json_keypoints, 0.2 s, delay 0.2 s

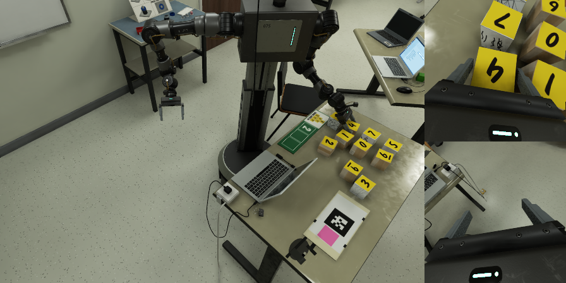R 273 -565 200, 77 4 -64, 5 -100 0, 110. L 242 546 66, 45 57 -69, 78 -62 0, 91. Base. Camera 1428 -369 1259, -67 2 -74, 3 100 0
{"right": {"points": [180.9, -569.2, 276.8, 269.6, -499.8, 199.7, 276.0, -629.6, 199.7]}, "left": {"points": [188.1, 477.9, 149.3, 285.4, 511.2, 66.3, 198.6, 580.3, 66.5]}, "base": [0.0, 0.0, 0.000]}

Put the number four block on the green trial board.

{"right": {"points": [181.1, -569.0, 276.8, 269.8, -499.7, 199.7, 276.2, -629.5, 199.8]}, "left": {"points": [187.8, 478.6, 148.5, 278.7, 516.7, 65.6, 205.5, 575.1, 65.0]}}
